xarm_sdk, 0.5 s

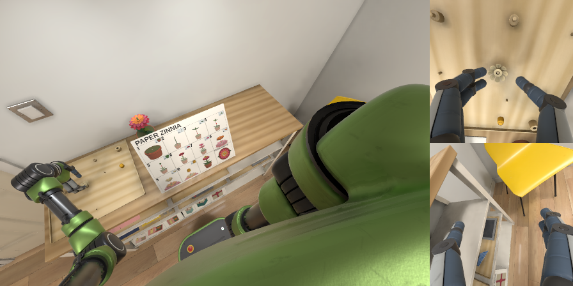R 201 -598 800, 37 -68 -63, -92 -20 -33, 126, tips 0 -75 146, 12 74 147, -12 74 147. L 612 398 920, 0 0 -100, 100 2 0, 50, tips 0 34 146, 12 -33 147, -12 -33 147. Base. Camera 93 -33 1660, 46 -26 -85, -48 -88 0
right.set_servo_cartesian([201.3, -597.6, 800.5, -152.8, -44.6, -97.7])
right.set_gripper_position(850)
right.move_thumb(0.0, -74.8, 145.6)
right.move_index(11.5, 73.6, 146.7)
right.move_middle(-11.5, 73.6, 146.7)
left.set_servo_cartesian([612.1, 397.7, 919.8, -179.8, -0.1, 91.4])
left.set_gripper_position(338)
left.move_thumb(0.0, 33.9, 145.7)
left.move_index(11.5, -33.4, 146.7)
left.move_middle(-11.5, -33.4, 146.8)
base.move(0.0, 0.0, 0.0)

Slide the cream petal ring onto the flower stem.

right.set_servo_cartesian([201.4, -597.5, 800.6, -152.8, -44.5, -97.7])
left.set_servo_cartesian([607.0, 394.7, 900.8, -179.8, 0.0, 91.4])
left.set_gripper_position(335)
left.move_thumb(0.0, 34.1, 146.0)
left.move_index(11.5, -33.3, 146.8)
left.move_middle(-11.5, -33.3, 146.8)
